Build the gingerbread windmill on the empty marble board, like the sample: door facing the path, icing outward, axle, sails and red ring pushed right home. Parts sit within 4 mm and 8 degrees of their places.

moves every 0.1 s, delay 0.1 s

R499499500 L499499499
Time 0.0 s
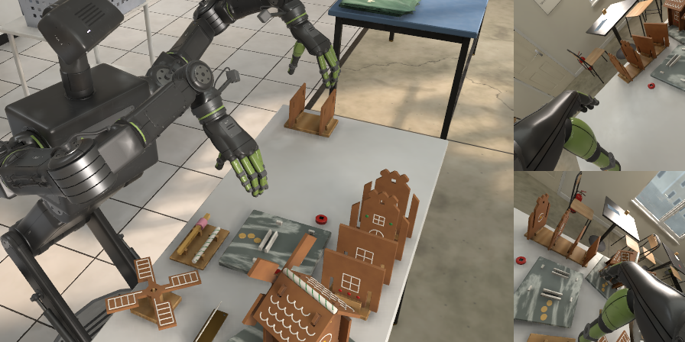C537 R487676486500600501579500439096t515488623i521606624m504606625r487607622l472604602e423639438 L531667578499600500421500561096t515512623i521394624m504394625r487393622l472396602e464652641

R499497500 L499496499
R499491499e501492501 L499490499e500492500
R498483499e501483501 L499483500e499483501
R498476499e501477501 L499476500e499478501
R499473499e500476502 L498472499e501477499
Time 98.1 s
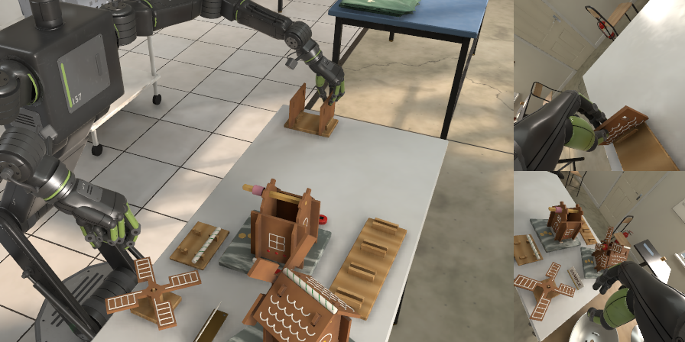C537 R433666427500600499600500510031t514524625i524569626m506570626r490540566l479539560e342648436 L552712628506599515408499540002t515463624i524446626m507446625r490460565l479461558e461648666

Lt502478491r500500497
Lm499510495r500500497l500500498
Li498513495r500500497l500500498
L499497500
L499491500r500499497l500499498
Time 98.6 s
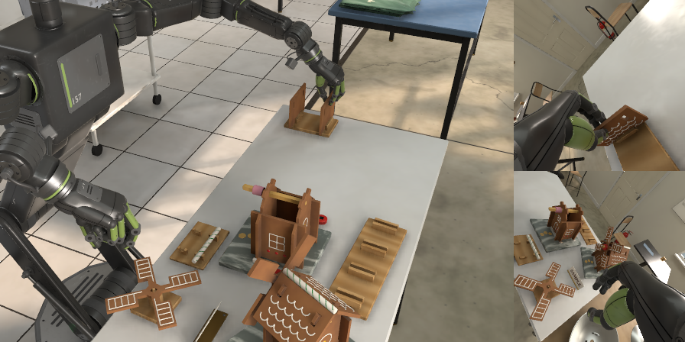C537 R433666427500600499600500510031t514524625i524569626m506570626r490540566l479539560e342648436 L552712628506599515408499540002t515462624i524446626m506445625r490460560l479460555e461648666

L499484500
L499477501
L499473501t503478491r499499499l500499498
L499474500501500500500
L499478500
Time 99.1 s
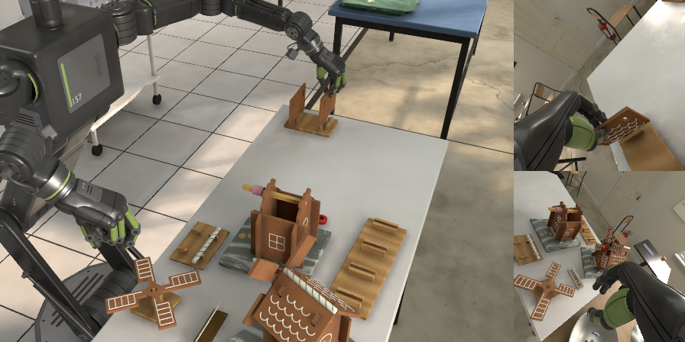C537 R433666427500600499600500510031t514524625i524569626m506570626r490540566l479539560e342648436 L552703628506599515408500540001t515462624i525447626m505445625r490459557l479459552e461646667

L499488500r500499499
L499495500
hold
hold
B503502495
B512508482
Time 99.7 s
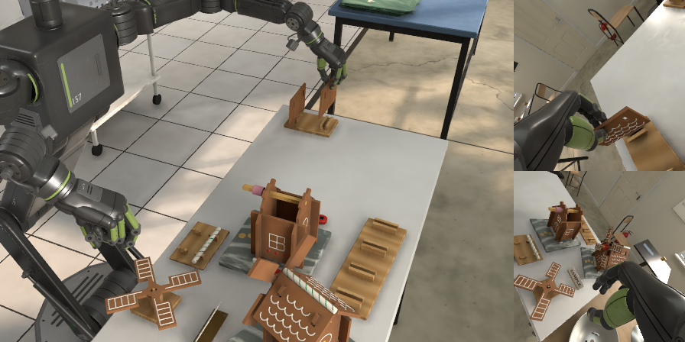C537 R433666427500600499600500509031t514524625i524569626m506570626r490540566l479539560e342648436 L552698628506599516408499540001t515462624i525447626m505445625r490458556l478458551e461645667

B523515464
B534521448
B539524440
B539524441
B533521449
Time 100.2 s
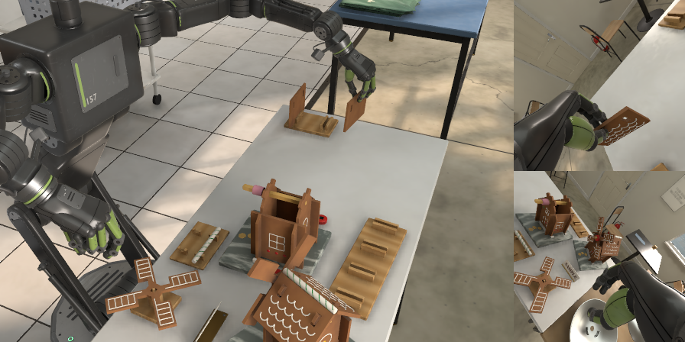C537 R428666421500600499600500495031t514524625i524569626m506570626r490540566l479539560e339649443 L574698603508599514415499553001t515462624i525447626m505445625r490458556l478458551e490645654

B524515464
B511507483
hold
hold
Lt504478491i496513494r500499499
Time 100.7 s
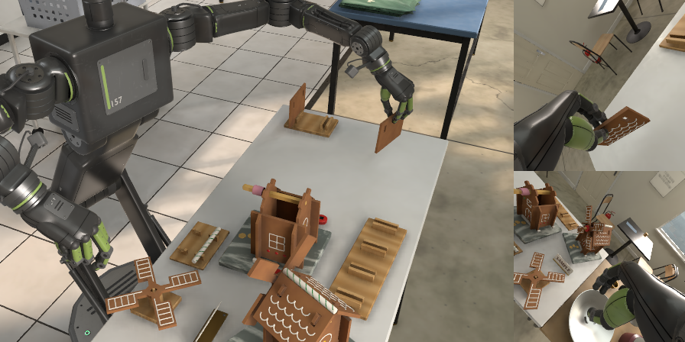C537 R424666417500600499599500484031t514524625i524569626m506570626r490540566l479539560e336648449 L590698581509599514422499562001t515462624i525447626m505445625r490458556l478458551e511645643

hold
hold
hold
hold
hold
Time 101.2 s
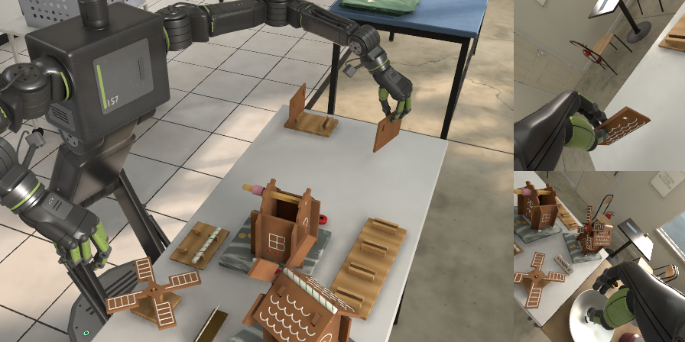C537 R424666417500600499599500484031t514524625i524569626m506570626r490540566l479539560e338649448 L589698581509599514421499562001t515462624i525447626m505445625r490457556l478458551e511645642

hold
L494494496502503500500
L490490489504506501500
L482486478506509502500
L475486470508512502500
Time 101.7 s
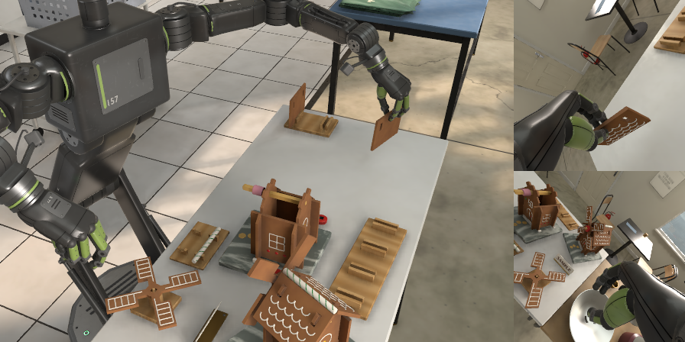C537 R423666417500600499599500484031t514524625i524569626m506570626r490540566l479539560e337648448 L587696580510598516424497565001t515462624i525447626m505445625r490457556l478458551e511644641

L470486466509514502500
L467488464510515502500
L467489464510516503500e509489475
L468490464510516503500
L468491463510515503500
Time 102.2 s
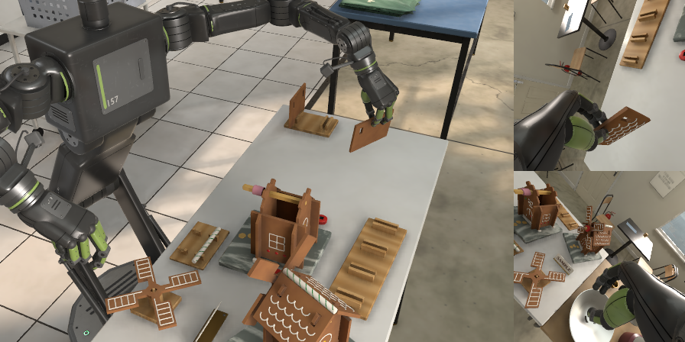C537 R423666417500600499599500484031t514524625i524569626m506570626r490540566l479539560e337649448 L570689560512594531447480582001t515462624i525447626m505445625r490457556l478458551e516639629

L467492463510515503500
L468492464510515502500
L468492464510515502500
L468493464510515503500e503491459
L468494464509515503500t504478491i495514494m500509496e501490457
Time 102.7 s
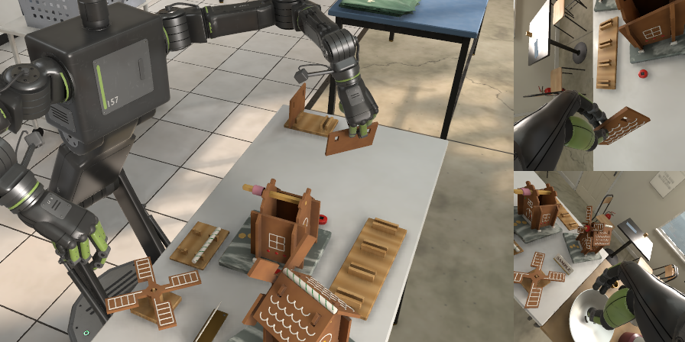C537 R423666417500600499599500484031t514524625i524569626m506570626r490540566l479539560e337649448 L555685541518588543470463588001t515462624i525447626m505445625r490457556l478458551e519636614

L467494464509515503500e498491457
L466495464510515503500e495492453
L467495464510515502500
L468495464509515502500
L468496464509515503500
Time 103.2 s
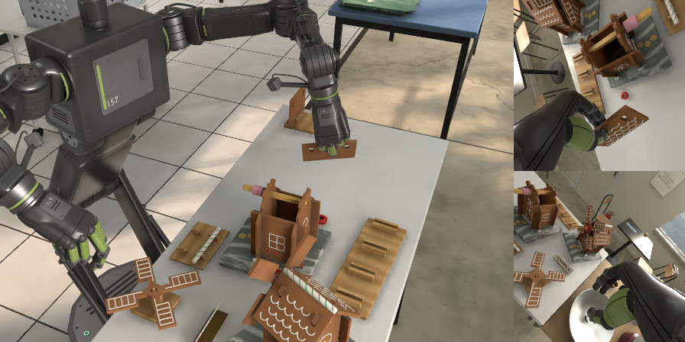C537 R423666417500600499599500484031t514524625i524569626m506570626r490540566l479539560e337649449 L537683521527581553498446584001t515462624i523446626m506445625r490457556l478458551e517631590

L468497465510515503500
L469499466510515502500
L471500468509514502500e475500453
L478502475506511502500e478500463
L486502484504507501500
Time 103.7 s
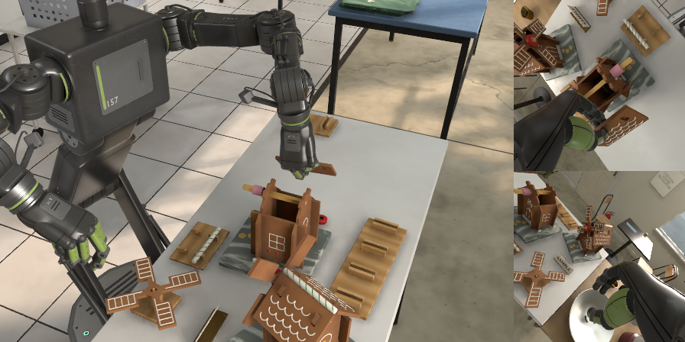C537 R423666417500600499599500484031t514524625i524569626m506570626r490540566l479539560e337648449 L521682501539572557523432570001t515462624i523446626m506445625r490457556l478458551e507631564

L495502494502504500500
L499500500
Li498514494
hold
hold
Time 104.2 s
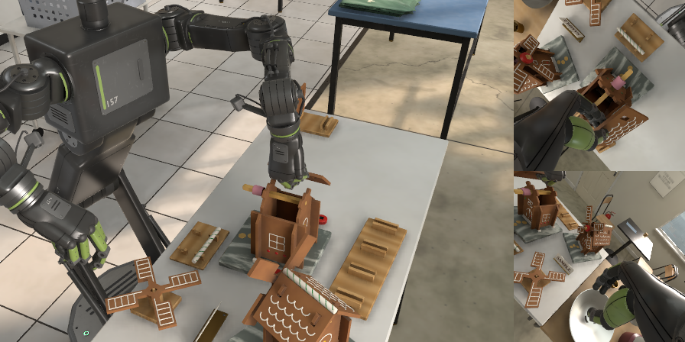C537 R423666417500600499599500484031t514524625i524569626m506570626r490540566l479539560e337648448 L518683497542570557528430565001t515462624i523446626m506445625r490457556l478458551e503631558

hold
hold
L500499502
hold
hold
L495506496499499499500
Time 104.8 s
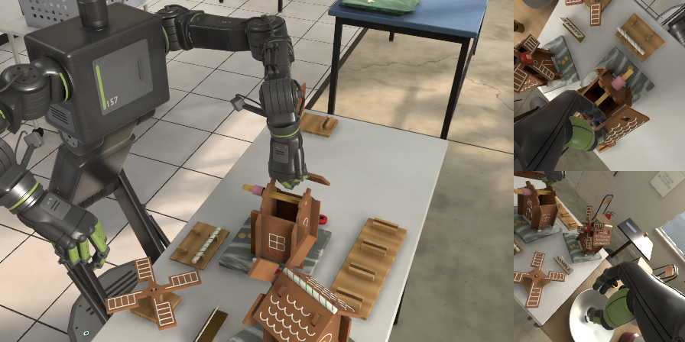C537 R423666417500600499599500484031t514524625i524569626m506570626r490540566l479539560e337648449 L518683497542571557528430566001t515462624i524446626m506445625r490457556l478458551e503631558

L490511490499498499500
L491510491499499499500
L495506495
L498503498
L499502500
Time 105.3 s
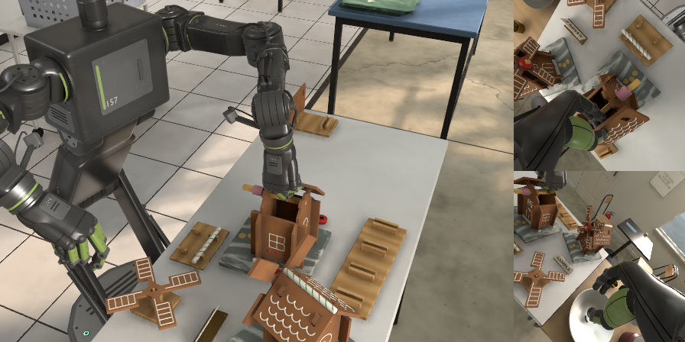C537 R423666417500600499599500484031t514524625i524569626m506570626r490540566l479539560e337648449 L515687492543571557526430567001t515462624i524446626m506445625r490457556l478458551e501634555

L499501501
hold
hold
L499500500
L499502499
L499503499
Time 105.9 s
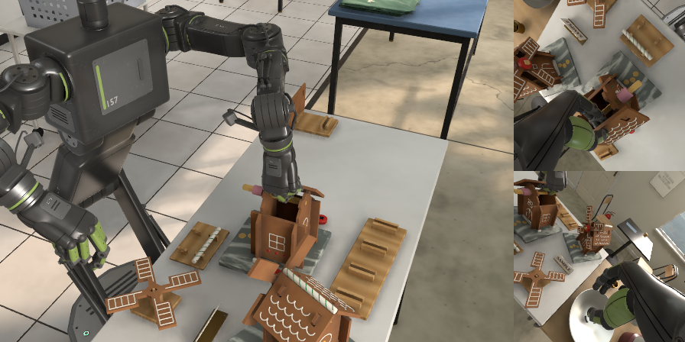C537 R423666417500600499599500484031t514524625i524569626m506570626r490540566l479539560e337648449 L514688492542571557526431567001t515462624i524446626m506445625r490457556l478458551e500635554

L499502500
hold
hold
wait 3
L500499503
hold
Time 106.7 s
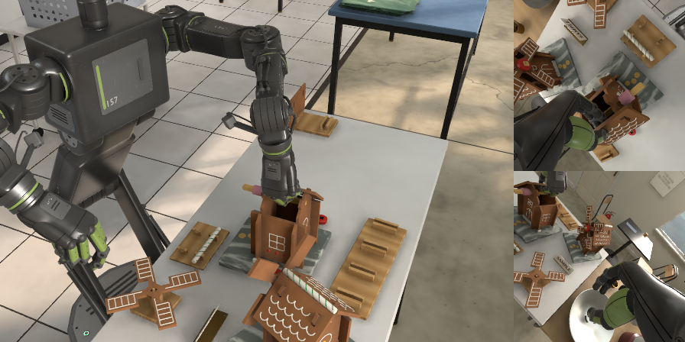C537 R423666417500600499599500484031t514524625i524569626m506570626r490540566l479539560e337648449 L514689491543571557526431567001t515462624i524446626m506445625r490457556l478458551e499635553

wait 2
L500500502t502489497i498507498m500505498
Lt499500500i500501500m500501500
Lt500502500i500498500m500498500
Lt500503500i500495500m500496500
Li500496500
hold
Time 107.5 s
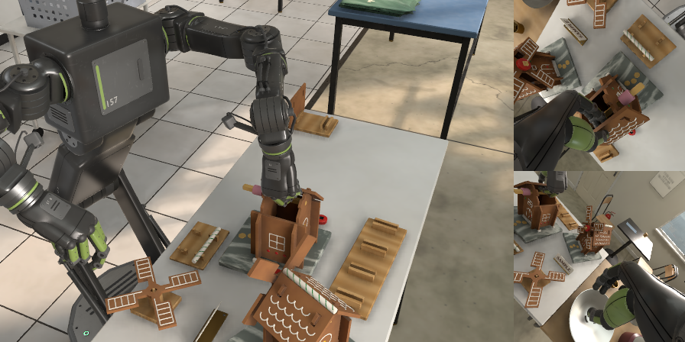C537 R423666417500600499599500484031t514524625i524569626m506570626r490540566l479539560e337648448 L514690491543571557526430567007t515465625i524444626m506443626r490457556l478458551e499635553

Lt500500499i500497500m500498500r500500501l500500501
Li500496500
L498497500
L496493497i500496500
L493488493
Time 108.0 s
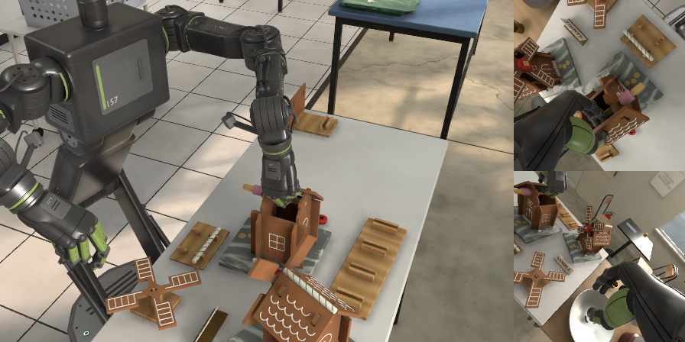C537 R423666417500600499599500484031t514524625i524569626m506570626r490540566l479539560e337648449 L513688490542571557526431567011t515466624i524439626m506440625r490457557l478458552e499635552

L491483490t500500501i500501500r500502503l500500501
L492478491r500501504l501503503
L495471496i500502500r500501504l500501503
L498472500l501502505
L500477502r500500502
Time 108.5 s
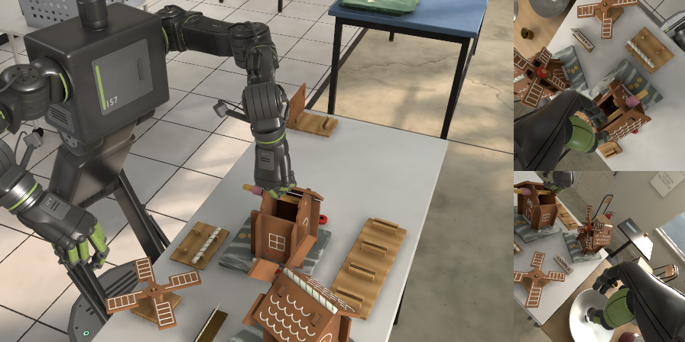C537 R423666417500600499599500484031t514524625i524569626m506570626r490540566l479539560e337648449 L510678486543571556527431567011t515466625i524440626m506440625r490459561l478460555e493631548

L500487502r500500502l501501504
Lr500500502l500500502
L499498502r500500502
Lr500500502l500500501
hold
Lr500501501 B498503500
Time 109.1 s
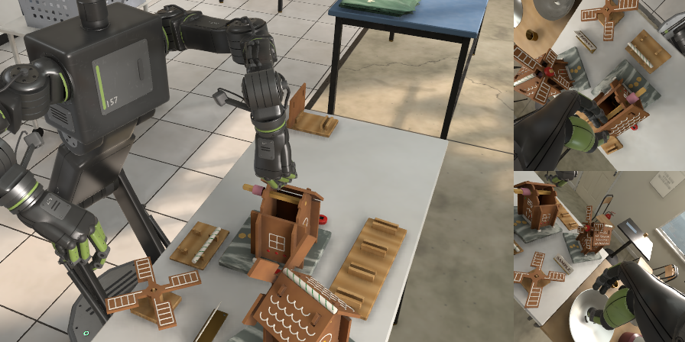C537 R423666417500600499599500484031t514524625i524569626m506570626r490540566l479539560e337648448 L510673486542571557527431567011t515466625i524440626m506440625r490459564l478461559e492628547

Lr500501501 B492512500
B484525500
B476537500
B470545501
B469547501
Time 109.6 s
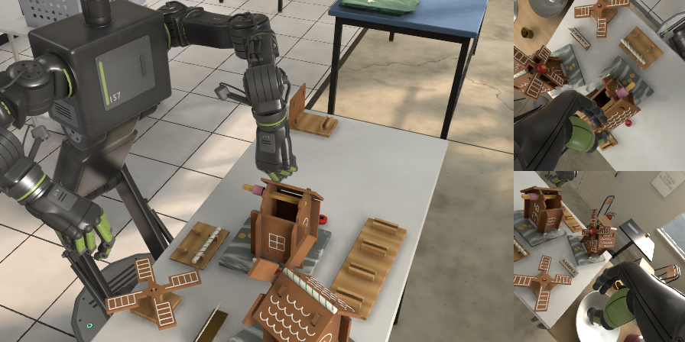C537 R424667427500600500599500484031t514524625i524569626m506570626r490540566l479539560e338648460 L511673495543570557527430566011t515466625i524440626m506440625r490460566l479461560e494628560

B470545501
B474539500
B481529500
L498501496501500500500 B490516500
L500500497
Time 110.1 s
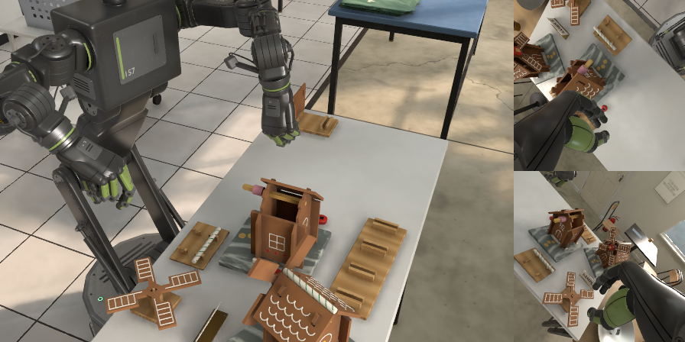C537 R427665456500600499599500484031t514524625i524569626m506570626r490540566l479539560e342649486 L514673525542571556527431567011t515466625i524440626m506440625r490460566l479461560e495629585

hold
hold
hold
hold
hold
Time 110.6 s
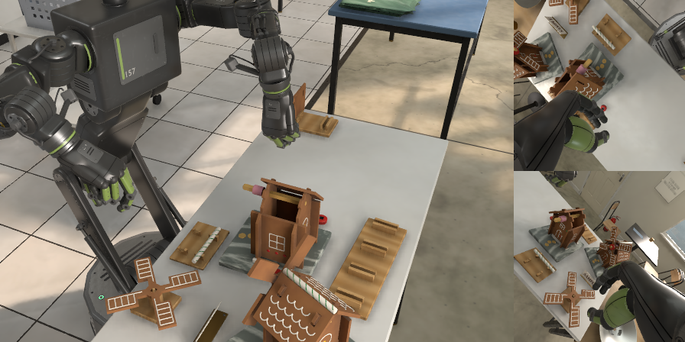C537 R427667454500600500599500484031t514524625i524569626m506570626r490540566l479539560e342648487 L514674524542570557526430566011t515466625i524440626m506440625r490460566l479461560e495629586

hold
hold
hold
hold
L500493509499503502500t500507500i500494500m500493500
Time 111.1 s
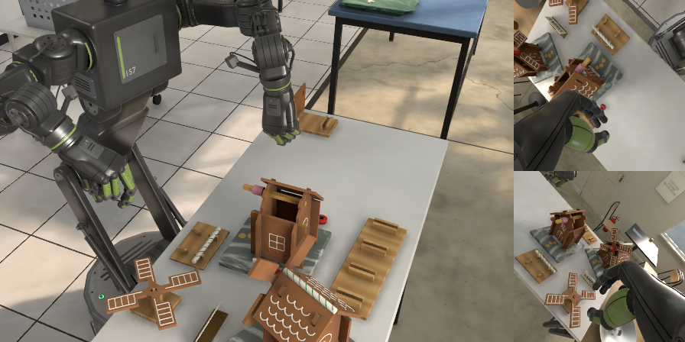C537 R428666456500600499599500484031t514524625i524569626m506570626r490540566l479539560e342648487 L515673525542571557526430567011t515466625i524440626m506440625r490460566l479461560e495628586

L501488517499506504500
L504488531499510506500
L505491544499513508500i500498500
R500498502 L505495552498515509500
L505498553499516510500e531505552
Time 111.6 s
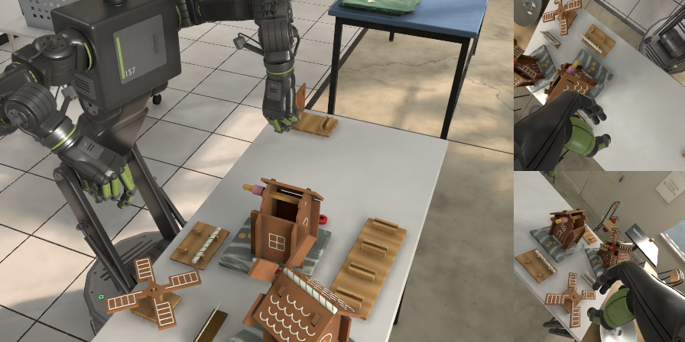C537 R428666456500600499599500484031t514524625i524569626m506570626r490540566l479539560e342648487 L516669536544575550541434563024t515473625i524434626m506433625r490460566l479461560e507627599

L505501552499516511500e525508550
L504503551499516511500e520510548
L505505551499516510500
L505505551499517510500
L505506552499517511500
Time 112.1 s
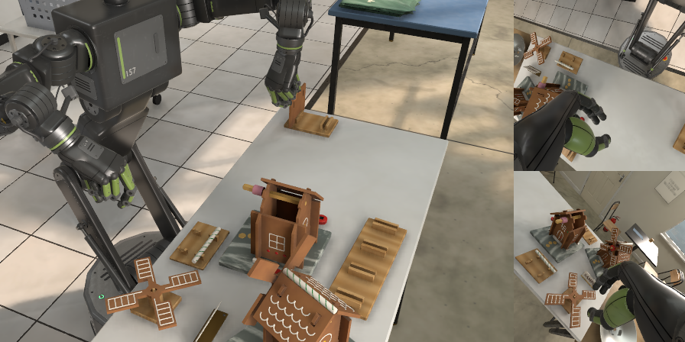C537 R427666456500600499599500484031t514524625i524569626m506570626r490540566l479539560e342649487 L519670563542584534569446548024t515473625i524434626m506433625r490460566l479461560e521632628

L506508552499516511500
L506510551499516510500
L506510550499516510500
L506511550499516510500e495509543
L506512549499516510500
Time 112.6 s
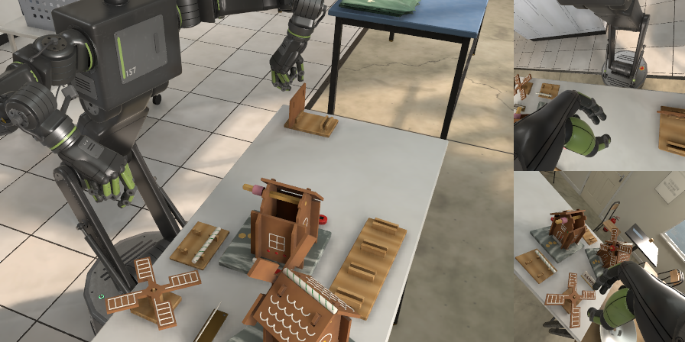C537 R428666456500600499599500484031t514524625i524569626m506570626r490540566l479539560e342649487 L521675589534592518589462525024t515473625i524434626m506433625r490460566l479461560e523640654

L506513549499516510500
L506515548499516510500
L506517547499516510500
L505519546499516510500
L505522544499517510500
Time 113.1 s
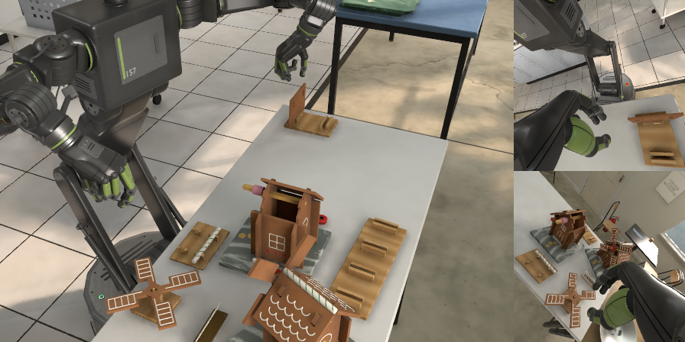C537 R428666456500600499599500484031t514524625i524569626m506570626r490540566l479539560e342649487 L524684615520598507598480497024t515473625i524434626m506433625r490460566l479461560e517646675

L505525542499517510500
L504529537499516509500
L504531530499515509500
L502527519499512507500e497504504
L501520509499508505500e500500500
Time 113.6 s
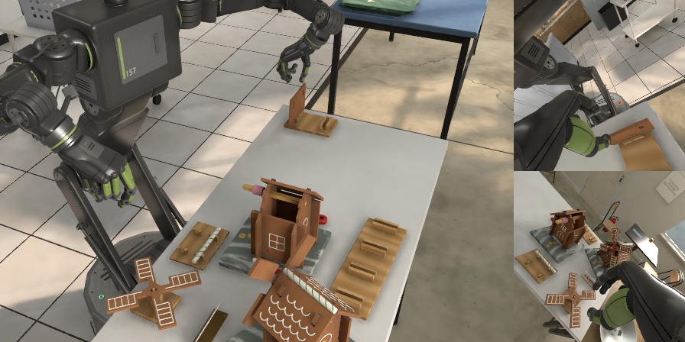C537 R428666456500600499599500484031t514524625i524569626m506570626r490540566l479539560e342649487 L526700637501600500594499466024t515473625i524434626m506433625r490460566l479461560e511650687

L500510503500504502500e501501498
L499503500e501503498
Le501499499
hold
hold
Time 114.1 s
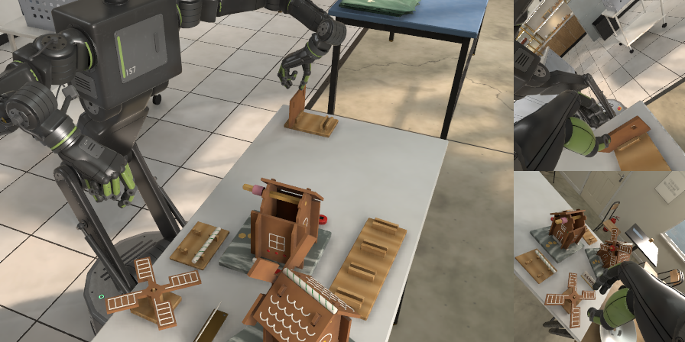C537 R428666456500600499599500484031t514524625i524569626m506570626r490540566l479539560e342648487 L526704638498600500592502461024t515473625i524434626m506433625r490460566l479461560e511650687

L502501501501500502500
L505505500502500504500
L505511499502500505500
L504516499501500505500
L501516500
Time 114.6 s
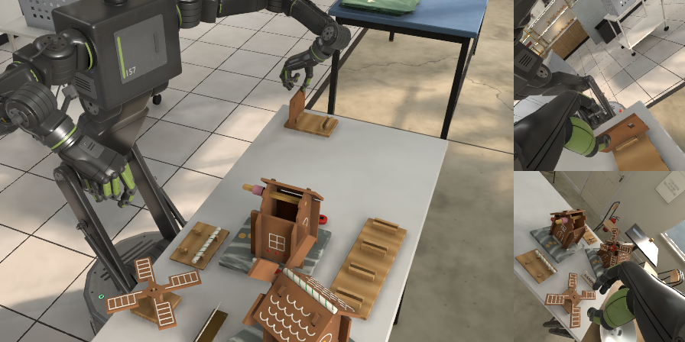C537 R428666456500600499599500484031t514524625i524569626m506570626r490540566l479539560e342649487 L528707637493600502592507461024t515473625i524434626m506433625r490460566l479461560e513651684

L499514501
L498508501
hold
hold
Lt500493500i500506500m500505500
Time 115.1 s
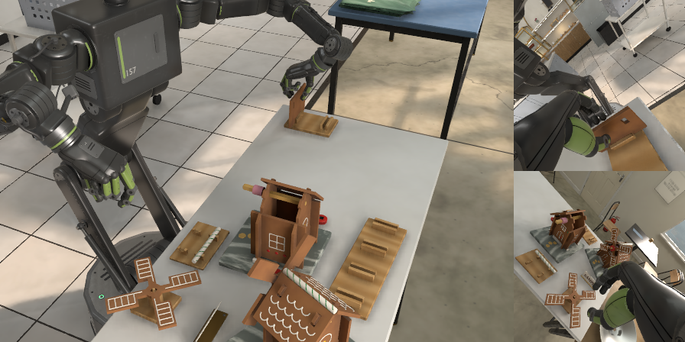C537 R428666456500600499599500484031t514524625i524569626m506570626r490540566l479539560e342649487 L528713637491600502592509461024t515473625i524434626m506433625r490460566l479461560e514653682

L500499501
Li500506500m500505500
Lt500494500i500506500m500506500
Lt500495500i500506500m500505500
Lt500495500i500506500m500506500
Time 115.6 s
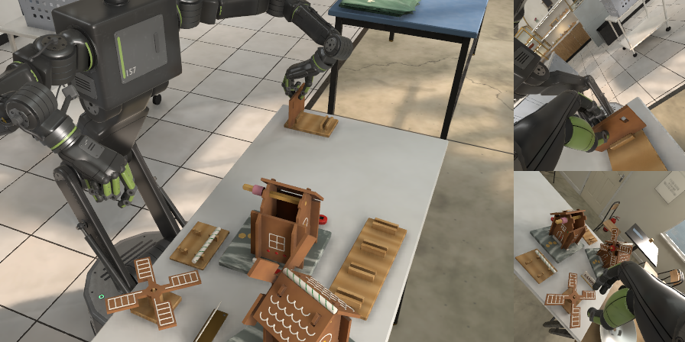C537 R428666456500600499599500484031t514524625i524569626m506570626r490540566l479539560e342649487 L528713637491600502592509461006t515464625i524443626m506442626r490460566l479461560e514653682

Lt500498500i500505500m500506500
Lt500499499i500501499m500506499
Lt501488496i498506498m500504498l500500499
Lt502478492i497509496m499506496r500500497l501500498
Lt503471488i497513495m499509494l501500497
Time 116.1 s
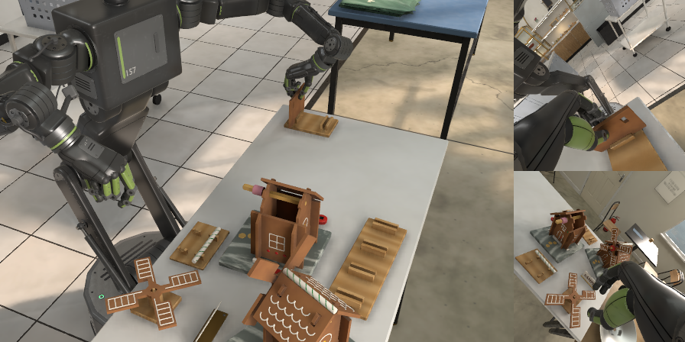C537 R428666456500600499599500484031t514524625i524569626m506570626r490540566l479539560e342649487 L528713637491600502592509461002t515463625i524446626m507445626r490460565l479461559e514653682

Lt503473489m499511494r500500497
Lr500500497l501499497
Lr500500497
Lr500500497l500500498
Lr500500497l500500498
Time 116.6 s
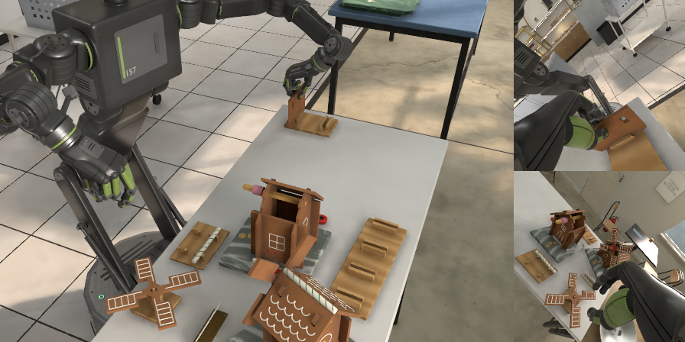C537 R428666456500600499599500484031t514524625i524569626m506570626r490540566l479539560e342649487 L528713637491600502592509461001t515462625i524446626m507445625r490460560l479460555e514653682

hold
L499499500
Lr499499498l500499498
L498499500
hold
Lt503475489r500498499l500499499
hold
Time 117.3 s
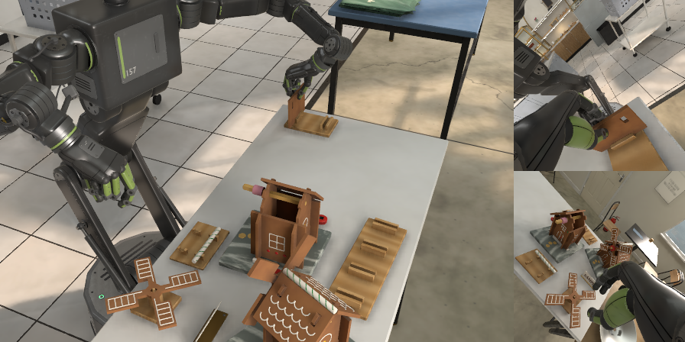C537 R428666456500600499599500484031t514524625i524569626m506570626r490540566l479539560e342649487 L528713637491600502592509461001t515462625i524446626m507445625r490459557l478459551e514653682

L500495501
L500488501
L499481501e501490500
L499476501e501483501
L499478501499497498500e498483506
L498486501498491494500
